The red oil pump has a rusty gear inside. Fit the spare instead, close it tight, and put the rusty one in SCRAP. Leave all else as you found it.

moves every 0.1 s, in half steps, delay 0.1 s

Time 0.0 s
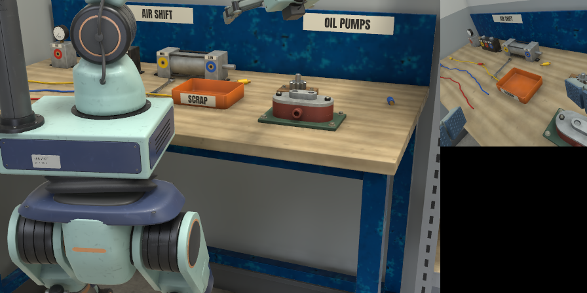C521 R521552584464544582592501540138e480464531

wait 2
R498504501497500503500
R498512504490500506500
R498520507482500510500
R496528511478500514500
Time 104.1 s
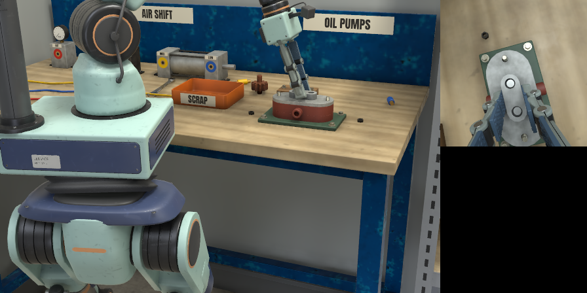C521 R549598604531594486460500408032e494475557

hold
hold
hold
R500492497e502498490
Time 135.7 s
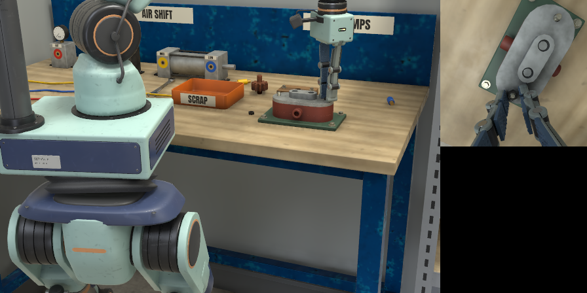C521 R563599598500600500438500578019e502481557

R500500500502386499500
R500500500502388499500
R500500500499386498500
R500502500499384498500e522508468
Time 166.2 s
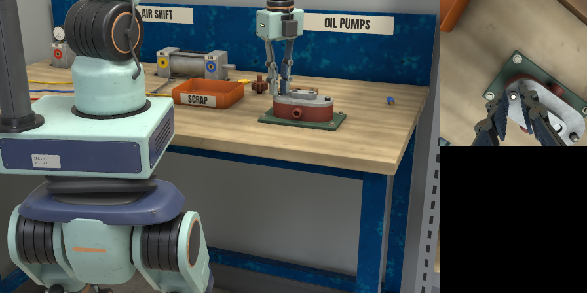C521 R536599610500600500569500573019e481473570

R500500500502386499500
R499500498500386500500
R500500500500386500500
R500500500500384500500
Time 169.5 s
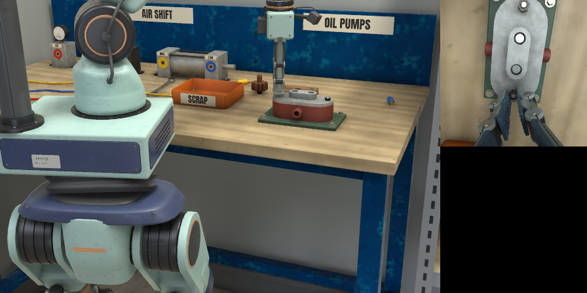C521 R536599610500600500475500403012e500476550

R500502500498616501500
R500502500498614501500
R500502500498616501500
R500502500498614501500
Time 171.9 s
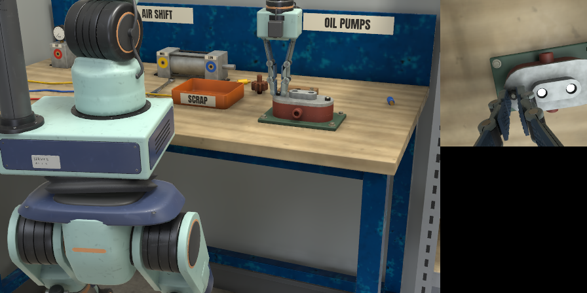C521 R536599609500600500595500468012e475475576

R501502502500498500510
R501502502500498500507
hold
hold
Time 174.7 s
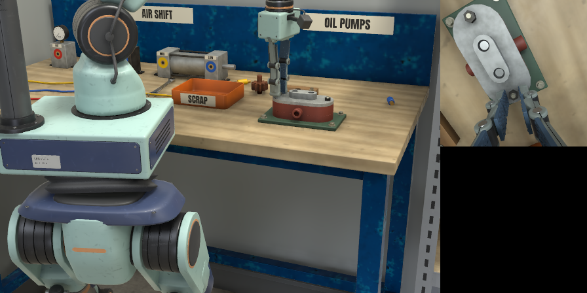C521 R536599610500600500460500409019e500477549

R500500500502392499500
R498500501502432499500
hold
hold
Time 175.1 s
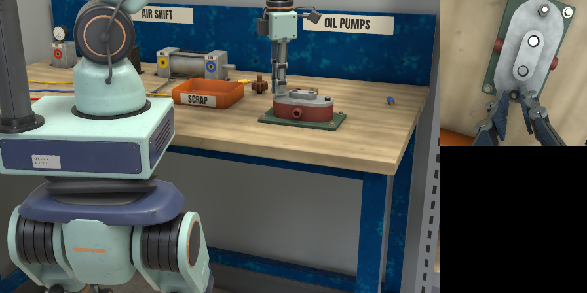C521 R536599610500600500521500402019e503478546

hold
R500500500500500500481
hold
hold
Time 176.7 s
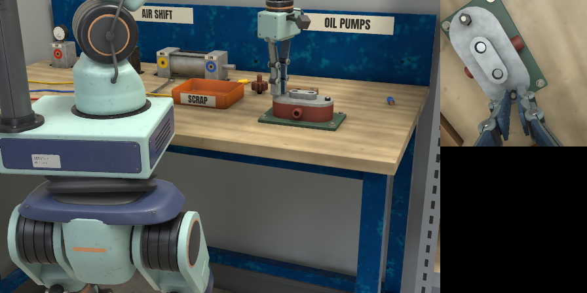C521 R536599610500600500421500439012e497475553

R500500500500614503500
R500502500498614501500
R499502498498614501500
R499502498498614501500
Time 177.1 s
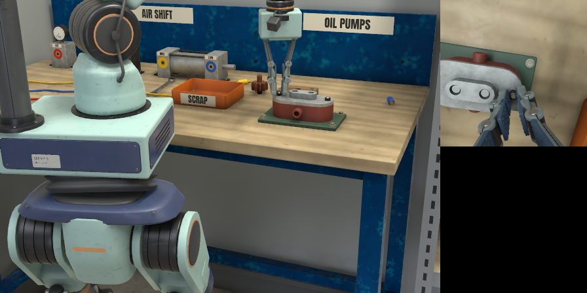C521 R536599610500600500402500522012e491473558

R499502498498614501500
R499502498500614503500e486500517
R499502498500614503500
R499502498500616503500
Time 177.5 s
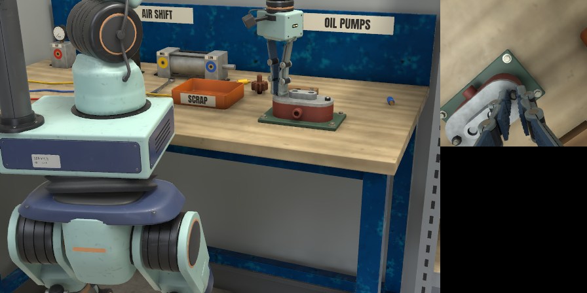C521 R536599610500600500464500593012e487473563

R497502500500616503500
R497502500500612503500
R497502500500612503500
R498502501498614501500
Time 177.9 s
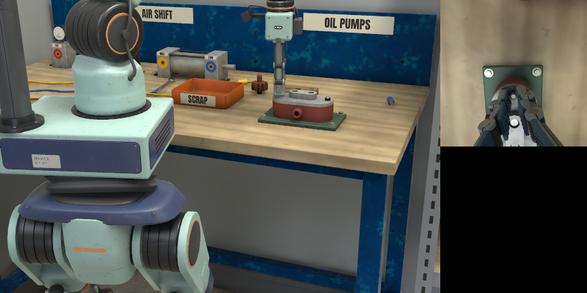C521 R536599610500600500547500588012e483473568

R498502501498616501500e484504519
R498502501500614503500
R498502501501612502500
R498502501500614500500
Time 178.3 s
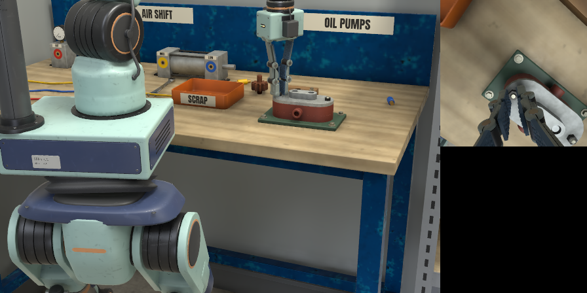C521 R536599609500600500598500520012e479474572

R501502502498614501500
R501502502500588500500
R501502502500544500500
hold
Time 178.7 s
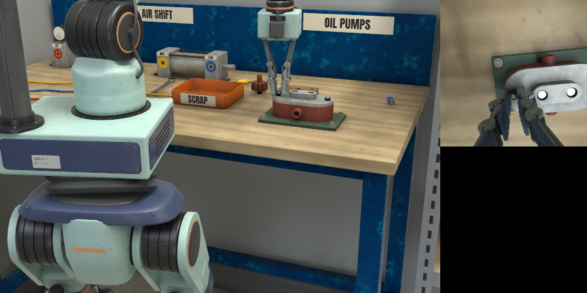C521 R536599610500600500596500471012e475475576

hold
R501502502500502500510
R501502502500502500509
hold
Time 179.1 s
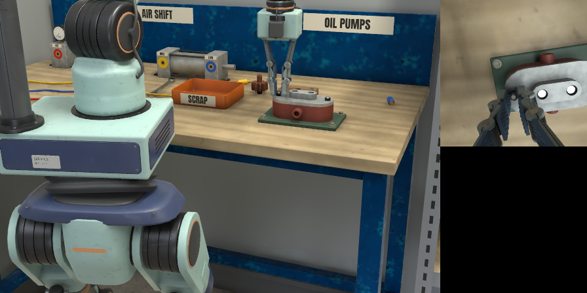C521 R536599610500600500595500470021e475475576

hold
hold
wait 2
R500486497
R497474500500498500500
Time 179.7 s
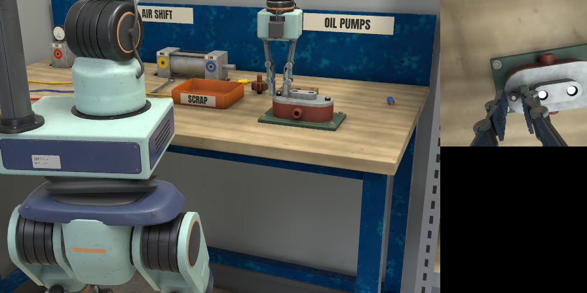C521 R536597609500600500595500470021e475475576

R485468513502484499500
R471474527500468500500
R453484543500450500500
R437494556500434500500
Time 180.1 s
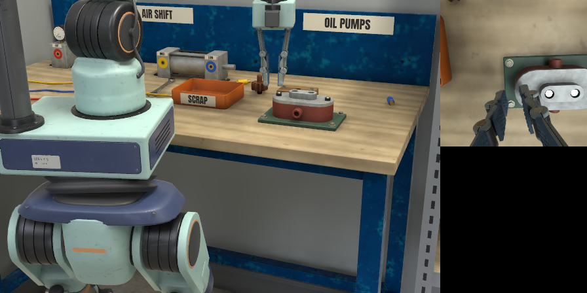C521 R530593615500600500600500492021e471472573

R424500565500422500500
R421500570500416500500
R419500572500414500500
R419500572500414500500
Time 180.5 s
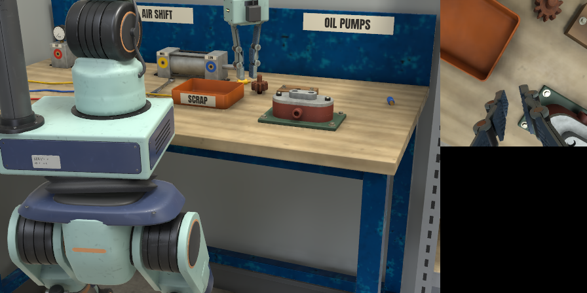C521 R513593630500600500585500553021e467472575

R421500570500416500500
R416500571501414502500
R419500569501416502500e498512520
R419500569501416502500e499514524
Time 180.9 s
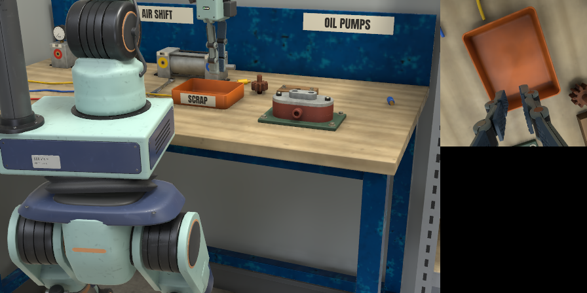C521 R495592646500600499535500594021e465474580

R421500570501416502500e496518529
R418500573501414502500e494524534
R419500572503412500500e493528535
R419502569503414500500e493530538
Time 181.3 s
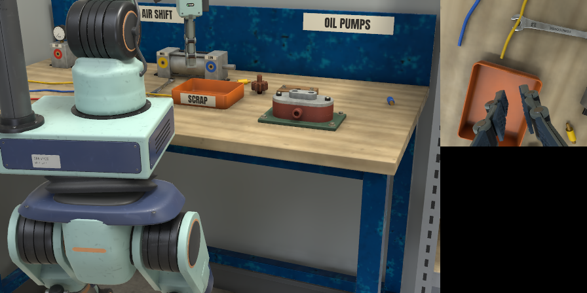C521 R478592662500600500470500595021e463479587

R421500567503418500500e492534541
R425504564500422500500e494538542
R439516555500430500500
R453528543503438500500
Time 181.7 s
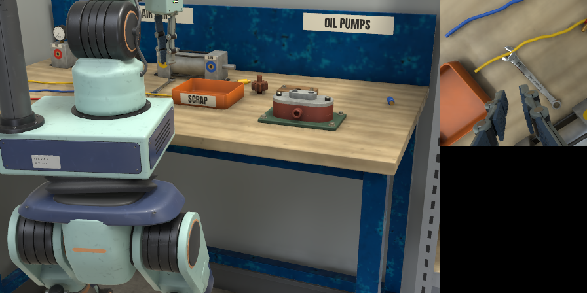C521 R462594676500600499422501562021e462488597

R473540523503448500500
R489544509501458502500
R498538501501472502500
R502528499501484502500
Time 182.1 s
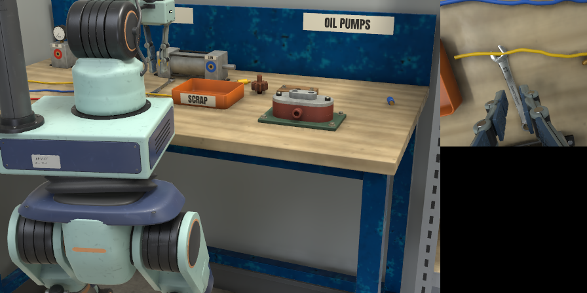C521 R458603679500600500405500532021e463494601

R500514500500492500500
R500506500500498500500
hold
hold
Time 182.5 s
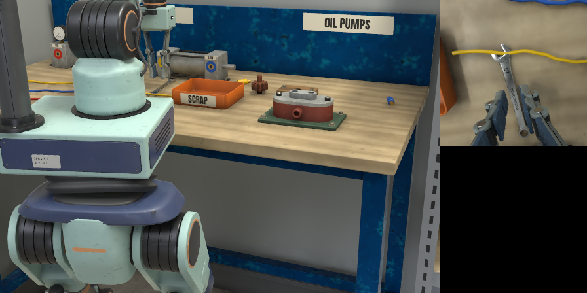C521 R458605679500600500405500530021e463494602

R507504520500500500505
R515510540
R519518550500502500500
R519520550
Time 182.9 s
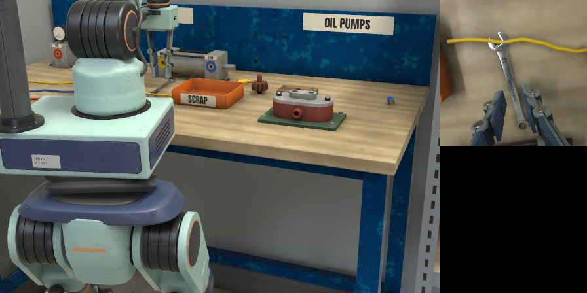C521 R461607686500600499405500531026e464501607

R514526541
R509530526
R505526512
R503520503
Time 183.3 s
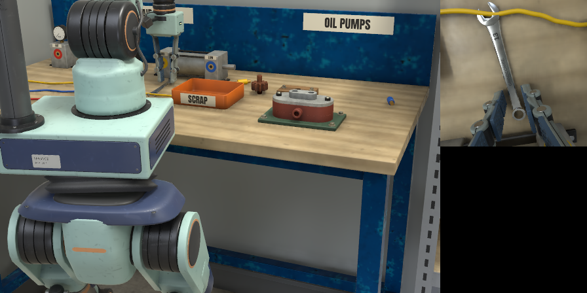C521 R463613693500600499405500531026e464510611

R500510500
hold
hold
R499506498500500500474
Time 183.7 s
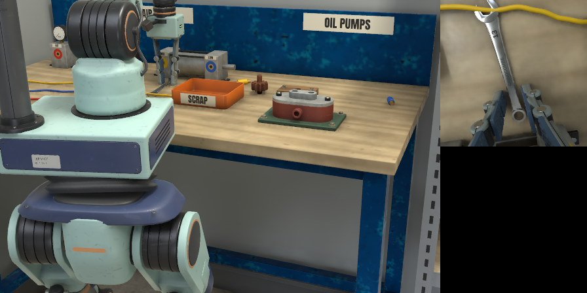C521 R463613693500600500405500531026e464510611

hold
R497506500
hold
hold
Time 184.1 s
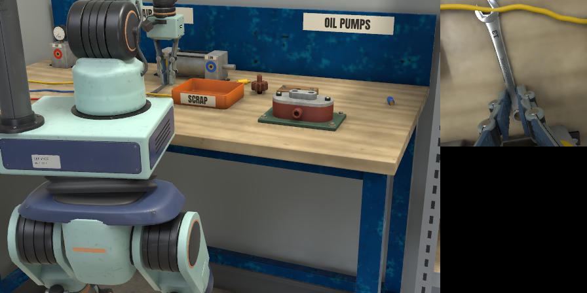C521 R463613693500600500405500531012e464511612

hold
hold
hold
hold
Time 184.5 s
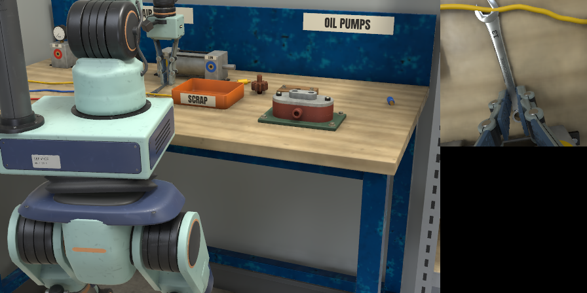C521 R463613693500600500405500531012e464511611

hold
R498502501500494500500
R500500503500488500500
R502500506500484500500
R504498507500480500500
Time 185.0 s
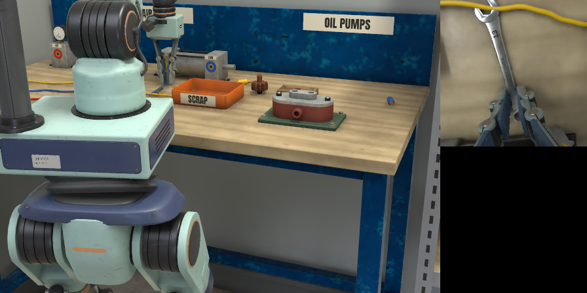C521 R463613693500600500402500522012e464511612

R504498507500480500500
R501496507500482500500
R501484504500488500500
R501470502
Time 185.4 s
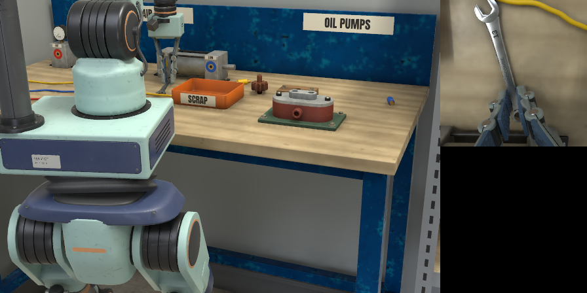C521 R464612695500600500401500511012e464512612

R500456500
R500444500500498500500
R503430492500488500500
R510422481500478500500
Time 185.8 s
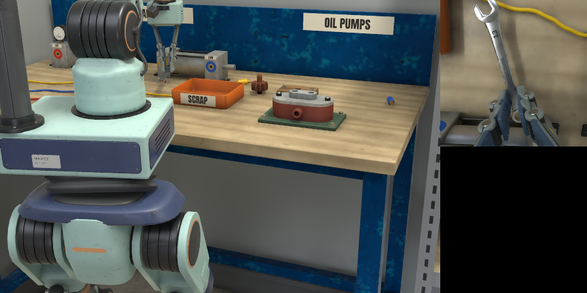C521 R464600694500600500400500507012e464506609

R521442451498464501500
R533468422498452501500
R542486404500448500500
R543494400500448500500e544434426
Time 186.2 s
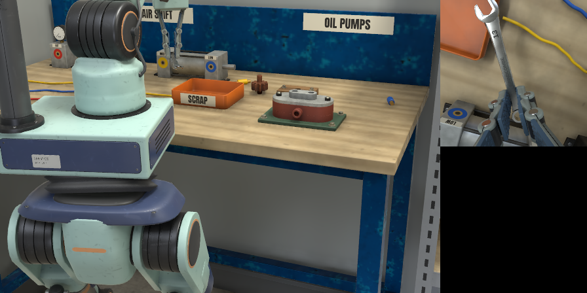C521 R471591679500600501404500474012e471490596

R542500401497448500500e541446428
R542500401497448500500e534454432
R543500400497448500500
R543498400497448500500
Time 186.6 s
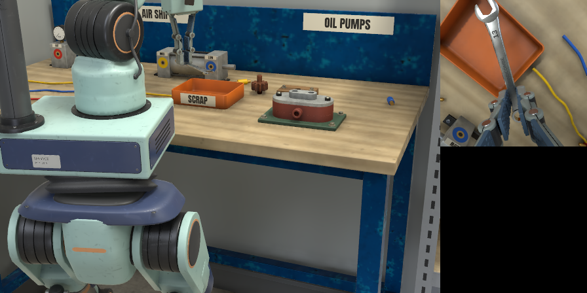C521 R480591657500600501421501438012e479479580

R543500403499446498500
R543500400499446498500
R543498400497448500500
R543498403497448500500
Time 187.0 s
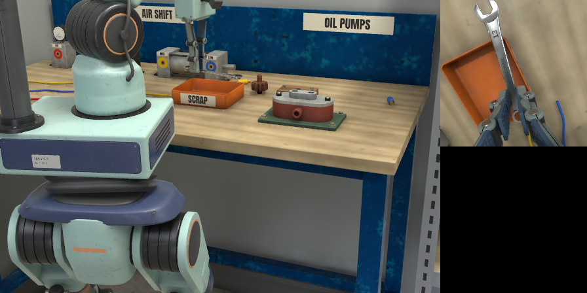C521 R489591634500600501453501412012e481470563

R542500407500450500500
R538500412500452500500
R535500420499456498500
R529504433499464498500
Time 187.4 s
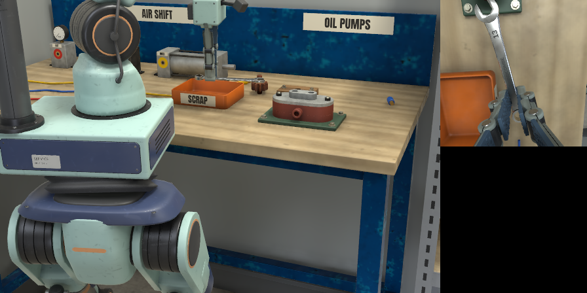C521 R497591615500600501487501401012e479465549

R524512448497472500500
R517522464497478500500
R509526482499488498500
R502522496
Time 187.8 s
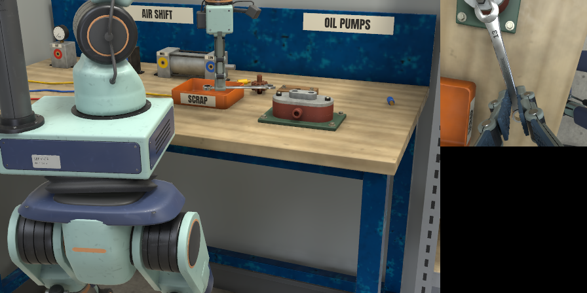C521 R501596606500600500503500400012e481465546

R499512498
hold
hold
hold
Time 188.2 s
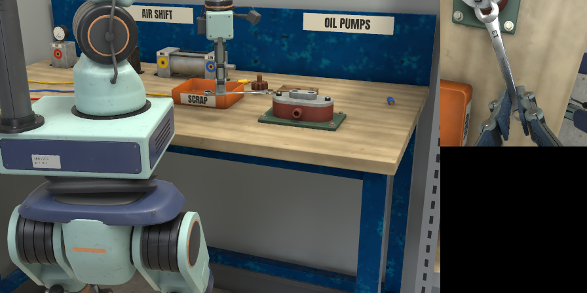C521 R501597606500600500503500400012e481466547

R504508505
R508514506
R515512508
R519504507
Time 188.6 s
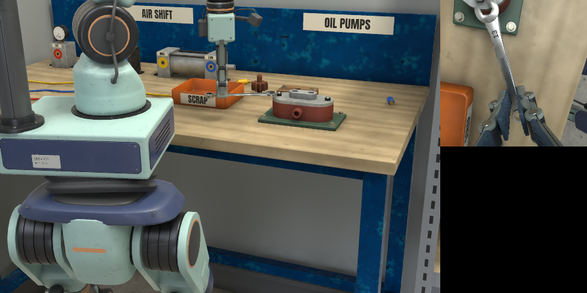C521 R503599607500600500503500400012e484467549

R519500507
R517500504
R510498502
R504498502
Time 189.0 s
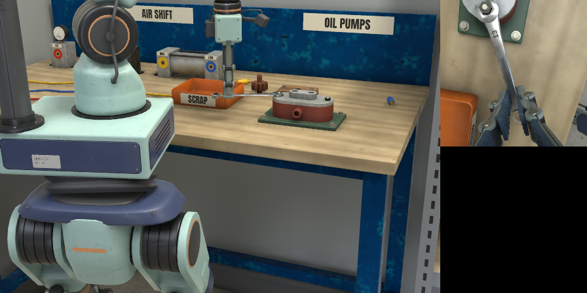C521 R506599608500600500503500400012e486468549

hold
hold
R501500517502512499500
R503500534502526499500
R505500543500532500500
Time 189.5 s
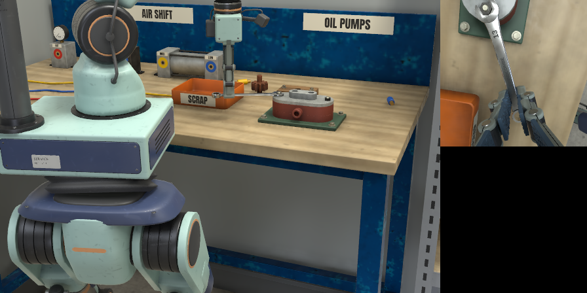C521 R506600611500600499493499400012e487469552

R508498543503534500500
R511498543506534500500
R514498544504536499500
R518498545504536499500e515514521
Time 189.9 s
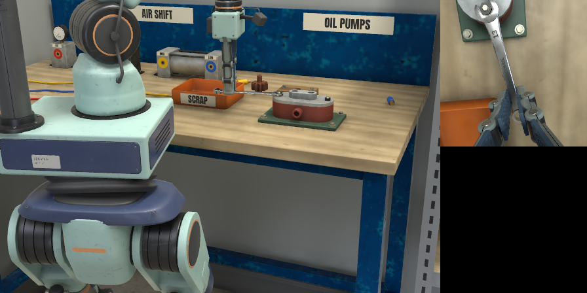C521 R507599619500600498467498406012e488472558

R519498544504536499500e514514520
R522498542504534499500
R527500540504536499500
R528500539504536499500
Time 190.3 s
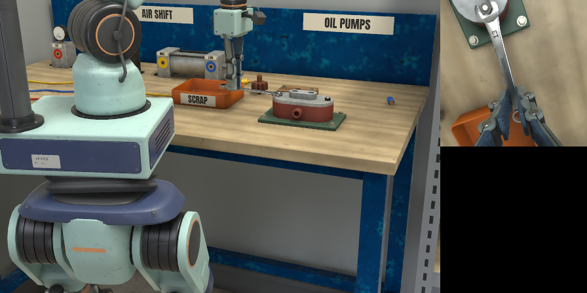C521 R511599626500600498445498416012e491475563

R532500538504536499500
R535500535504536499500
R537500534504536499500
R540500532503536497500
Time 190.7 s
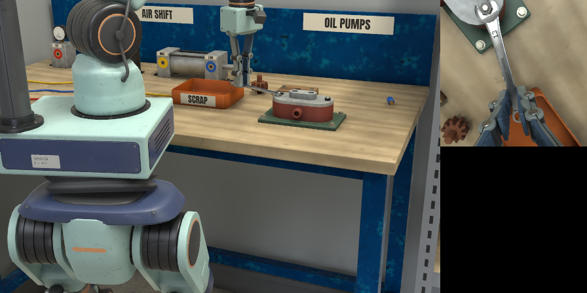C521 R516599632499600498424498435012e492479568

R543500529505536496500
R546500526505536496500
R548498522505536496500
R549500521505536496500
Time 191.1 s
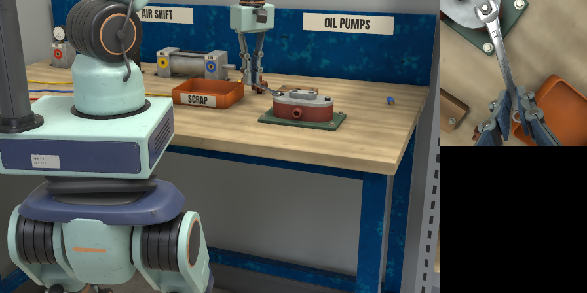C521 R524599637499600498408498460012e494482572

R551500517505538496500
R554500514505538496500
R556500510505538496500
R558500506503538495500
